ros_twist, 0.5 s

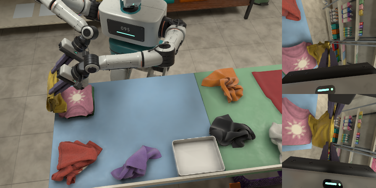R 481 -224 188, 56 -55 -63, 30 -57 76, 7. L 590 -166 187, 33 -69 -64, 30 -57 77, 8. Base. Camera 1108 460 1115, -56 -22 -80, -36 93 -1

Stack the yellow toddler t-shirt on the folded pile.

right_twist: {linear: {x: -0.029, y: 0.054, z: -0.035}, angular: {x: -0.03, y: 0.00, z: -0.01}}
right_gripper: {position: 0.004}
left_twist: {linear: {x: -0.029, y: 0.055, z: -0.034}, angular: {x: -0.03, y: 0.00, z: 0.00}}
left_gripper: {position: 0.006}
cmd_vel: {linear: {x: 0.000, y: 0.000}, angular: {z: 0.000}}
